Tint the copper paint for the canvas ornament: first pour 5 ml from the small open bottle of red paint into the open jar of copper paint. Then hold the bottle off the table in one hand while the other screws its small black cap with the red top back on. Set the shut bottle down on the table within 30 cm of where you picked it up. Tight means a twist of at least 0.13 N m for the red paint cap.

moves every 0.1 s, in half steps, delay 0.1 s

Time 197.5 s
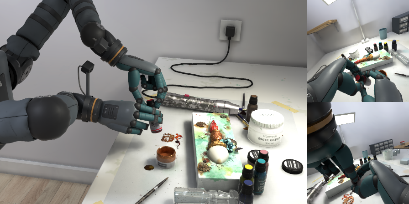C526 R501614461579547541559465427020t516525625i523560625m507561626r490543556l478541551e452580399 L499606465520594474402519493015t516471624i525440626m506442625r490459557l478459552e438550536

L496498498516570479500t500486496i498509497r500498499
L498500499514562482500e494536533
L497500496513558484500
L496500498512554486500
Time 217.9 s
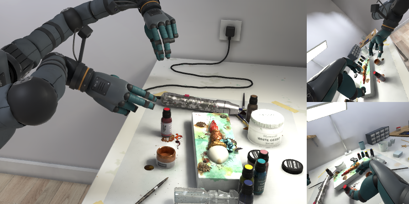C526 R493600463566555551563496423055t515512624i523581625m506581625r490541566l479539560e448570393 L506586501526591467482538590050t516486624i524421625m507420625r490460566l479461560e434576554

hold
hold
hold
hold
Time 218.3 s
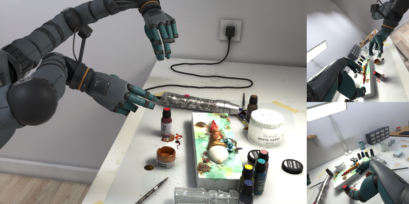C526 R493600463566555551563495423055t515512624i523581625m506581625r490541566l479539560e448570393 L506586501525591467481538590050t516486624i524421625m507420625r490460566l479461560e434576554

hold
hold
hold
hold
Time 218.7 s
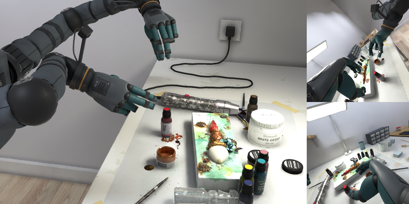C526 R493600463566555551563496423055t515512624i523581625m506581625r490541566l479539560e448570393 L506586501526591467482538590050t516486624i524421625m507420625r490460566l479461560e434576554

hold
hold
hold
hold
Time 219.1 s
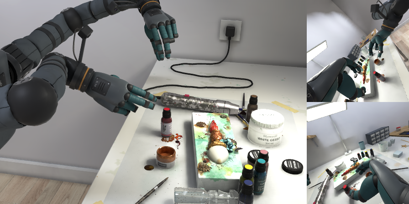C526 R493601463566555551563496423055t515512624i523581625m506581625r490541566l479539560e448570393 L506586501526591467482538590050t516486624i524421625m507420625r490460566l479461560e434576554

hold
hold
hold
hold
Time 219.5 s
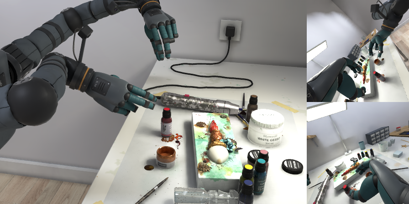C526 R493601463566555551563496423055t515512624i523581625m506581625r490541566l479539560e448570393 L506586501526591467482538590050t516486624i524421625m507420625r490460566l479461560e434576554

done
